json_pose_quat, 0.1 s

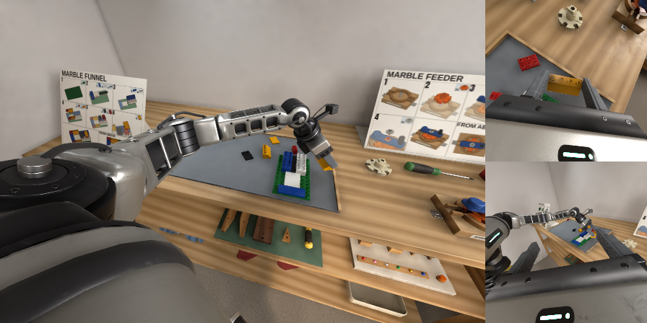R 370 -212 1134, 18 98 -10, 98 -18 1, 110. L 611 160 883, 51 -44 -74, -66 -75 -1, 63. Base. Head 43 40. Camera 103 57 1238, 56 52 -64, 68 -74 0
{"right": {"position": [0.370, -0.212, 1.134], "rotation": [0.427, -0.565, -0.478, -0.519], "gripper": 0.110}, "left": {"position": [0.611, 0.160, 0.883], "rotation": [0.123, 0.874, -0.328, 0.336], "gripper": 0.063}, "base": [0.000, 0.000, 0.000], "head": [0.744, 0.701]}

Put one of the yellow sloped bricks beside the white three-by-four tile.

{"left": {"position": [0.569, 0.168, 0.886], "rotation": [0.158, 0.837, -0.415, 0.320], "gripper": 0.053}, "head": [0.742, 0.700]}
